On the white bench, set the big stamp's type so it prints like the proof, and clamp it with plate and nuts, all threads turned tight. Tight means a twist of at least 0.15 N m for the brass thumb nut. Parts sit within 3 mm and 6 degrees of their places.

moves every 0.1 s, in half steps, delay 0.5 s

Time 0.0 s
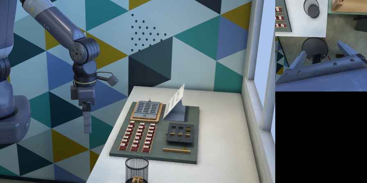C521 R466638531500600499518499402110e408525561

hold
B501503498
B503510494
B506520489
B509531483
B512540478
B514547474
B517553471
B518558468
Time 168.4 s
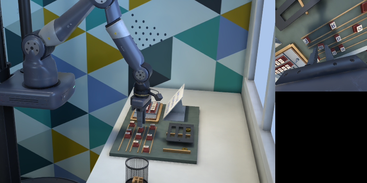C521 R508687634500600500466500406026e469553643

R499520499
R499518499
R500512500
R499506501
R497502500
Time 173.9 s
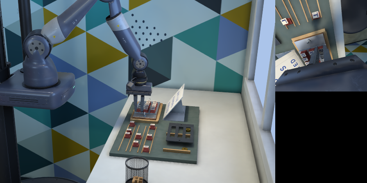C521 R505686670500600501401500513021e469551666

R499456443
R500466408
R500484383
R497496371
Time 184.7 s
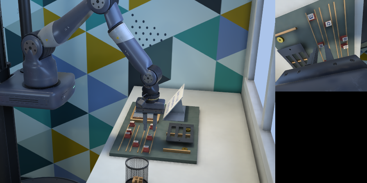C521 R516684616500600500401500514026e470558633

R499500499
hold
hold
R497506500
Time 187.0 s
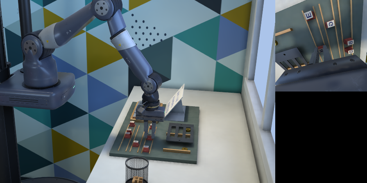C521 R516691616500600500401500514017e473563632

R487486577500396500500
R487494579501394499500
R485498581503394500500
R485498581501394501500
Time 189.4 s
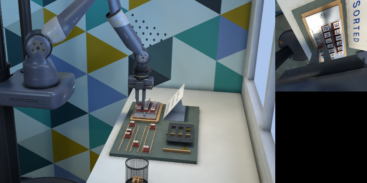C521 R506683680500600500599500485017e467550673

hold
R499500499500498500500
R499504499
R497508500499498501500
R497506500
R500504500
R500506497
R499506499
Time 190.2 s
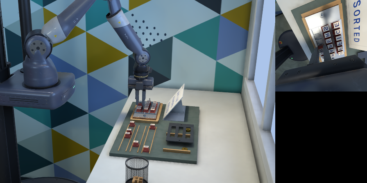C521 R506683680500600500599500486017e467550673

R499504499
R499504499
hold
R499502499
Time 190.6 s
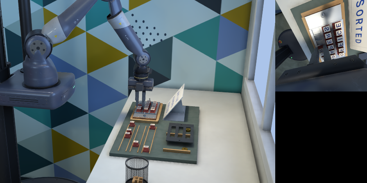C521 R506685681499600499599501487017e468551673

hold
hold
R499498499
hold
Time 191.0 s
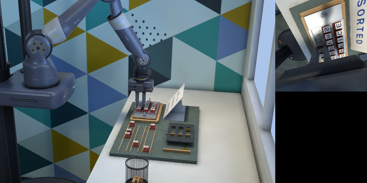C521 R506686681499600499599500487017e469552674

hold
hold
R499500499500500500510
R499500499500500500504
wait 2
R499492499
R499476499
R494464486501502499505
R488456455501504499500
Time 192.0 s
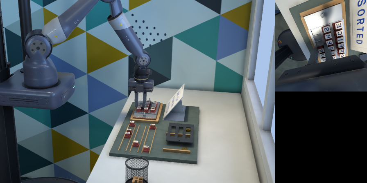C521 R506686680499600499599501486024e469552674

R479462421500506500500
R472480394500508500500
R469500386500508500500
R472516394500506500500
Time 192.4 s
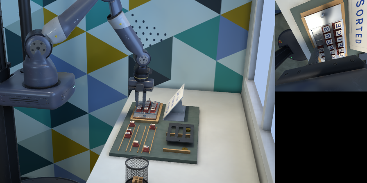C521 R507684680499600499599501486021e468551673

R476528415500506500500
R485536449500504500500
R494532477500502500500
R499524493500502500500
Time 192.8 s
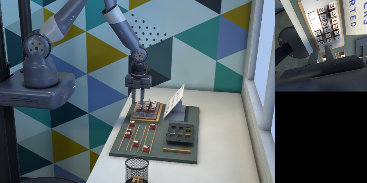C521 R503677665500600499598500482026e463544663

R499516499
R499508501
R499504501
hold
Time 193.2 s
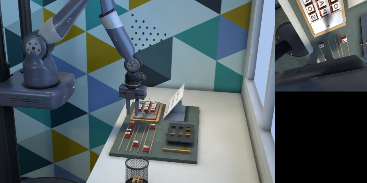C521 R498682647500600500598500478026e465546651

hold
R499500499
hold
hold
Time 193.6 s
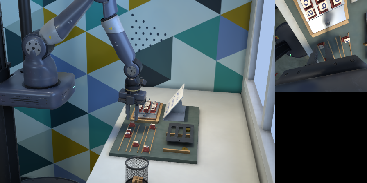C521 R498686646500600500597500477026e467549650

R499508501
R499516501500498500500
R500520500
R500518500
R499512499
R499506499
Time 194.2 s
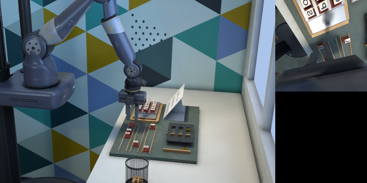C521 R498687646500600500597500477026e468550650

hold
hold
R499498501499500499486
hold
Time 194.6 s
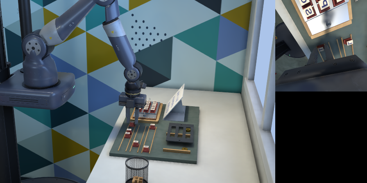C521 R498691647500600500598500478026e470553650

R499498499500500500500
hold
hold
hold
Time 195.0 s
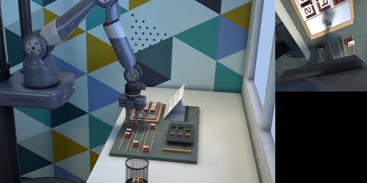C521 R498692646500600500598500478026e471554650

R499480501
R499460501500506500500
R500446506500538500500
R503446514500572500500
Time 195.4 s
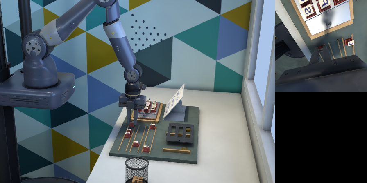C521 R498692646500600500598500478017e471554650

R505456530500594500500
R508470544500604500500
R512480551500610500500
R510490552500612500500
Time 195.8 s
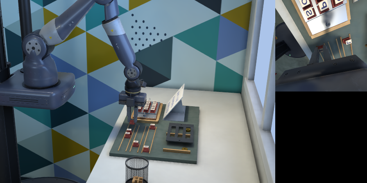C521 R498688647500600500597500476017e468550651

R510496552500610500500
R512498554501610501500
R512498554501612499500
R512500554500612500500
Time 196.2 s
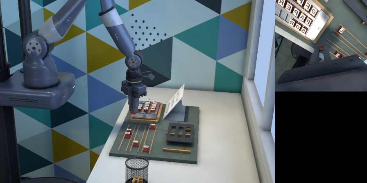C521 R499678653500600500563500422017e463544655

R512498554500612500500
R512500554500612500500
R510502552501610499500
R509506548500606500500
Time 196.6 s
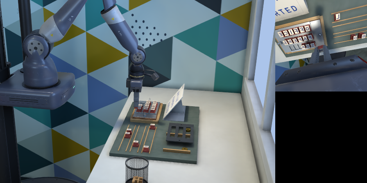C521 R502677665500600500484500401017e463544663

R507512535500588500500
R504516521500564500500
R502518510501536499500
R499516501501512499500
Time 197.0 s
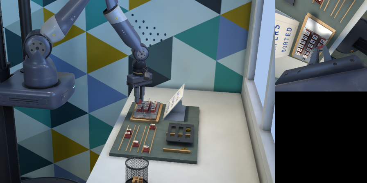C521 R505677677500600500416499446017e463546670

R497510497
R497506497
hold
R499500499
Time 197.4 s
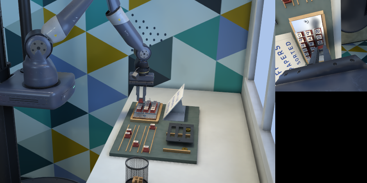C521 R507680685499600500400499509017e465549675

R499500499
hold
hold
hold
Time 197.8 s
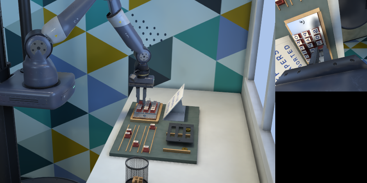C521 R507683685500600500401500514017e467550676

hold
R499500499
R497504497
R499506496
R500506497
R499506499
R497506500
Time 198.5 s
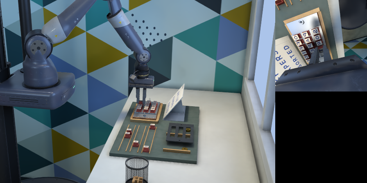C521 R507683685500600500401500514017e467551676

R497506500
R499504499
R499502499
R499502499
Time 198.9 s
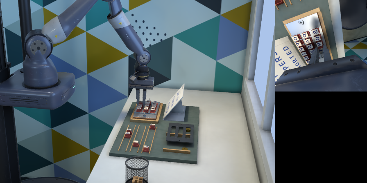C521 R507684685500600500401500514017e468552675

hold
hold
R499500499501500499510
R499500499501500499504
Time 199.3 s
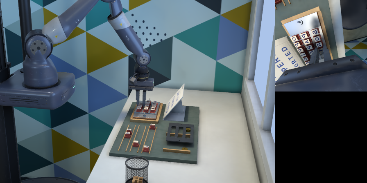C521 R507686685500600500401500514017e468553676

R499500499
hold
R499488499
R499470499
R498458479500500500505
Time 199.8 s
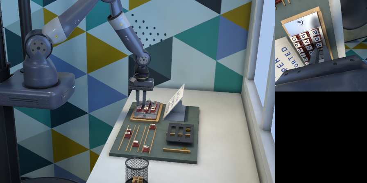C521 R507686685500600501401500514022e469553676

R502456443
R505466409
R506484385
R506496371
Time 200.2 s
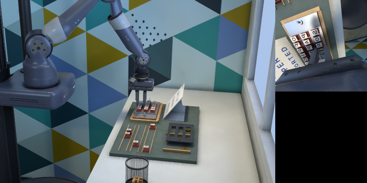C521 R507685685501600501401500514021e468552676

R506500368
R509498371
R509498371
R507500373
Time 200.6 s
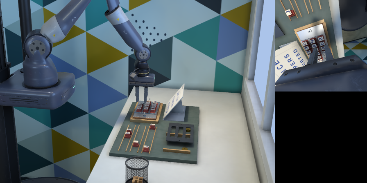C521 R508677674501600501401500514026e464546668

R506500371
R507500370
R507500373497502500500
R507506378
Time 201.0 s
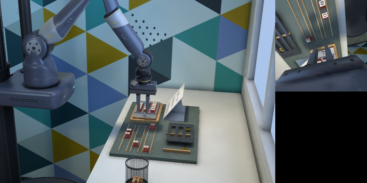C521 R509677646500600501401500514026e465546651

R506514388
R503526414
R502534452
R500534480
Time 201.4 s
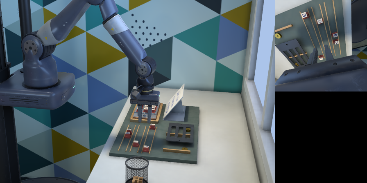C521 R511677617500600501401500514026e464550634

R500524494
R500514500
R499508501
hold
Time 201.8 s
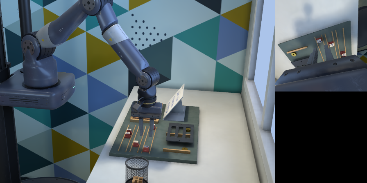C521 R513680593500600500401500515026e464558621

R499500501
hold
hold
hold
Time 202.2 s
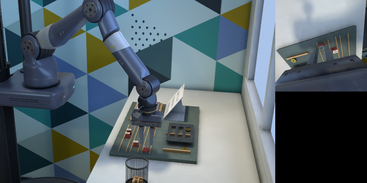C521 R513686590500600500401500515026e466563619

hold
R496508501
R497516503
R497520503
R499520501
R499514499
R499506499
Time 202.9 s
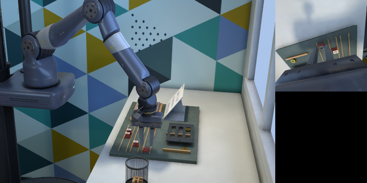C521 R513687591500600500401500515026e467563619

hold
hold
R499498501500500500486
hold
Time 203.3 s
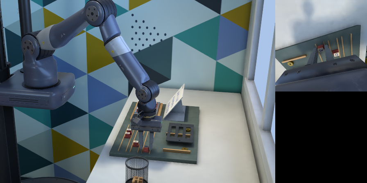C521 R513691591500600500401500515026e468566618

hold
hold
hold
hold
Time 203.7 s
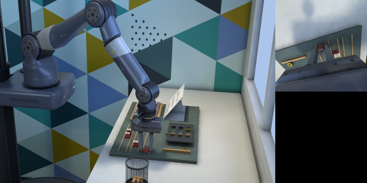C521 R513692591500600500401500515026e468567618

R499480501
R499460504500494500500
R497438520500470500500
R496432541500444500500
R495448576500418500500
R493472608500400500500
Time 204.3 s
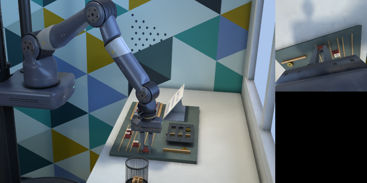C521 R513692591500600500401500515017e468567618

R490490622500394500500
R491496623501392501500
R491498623501392501500
R493498622503392500500
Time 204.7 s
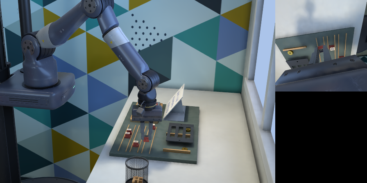C521 R513680595500600500400500493017e465557622

R493498622503392500500
R491500623501392499500
R491500623501392499500
R491498620501394501500
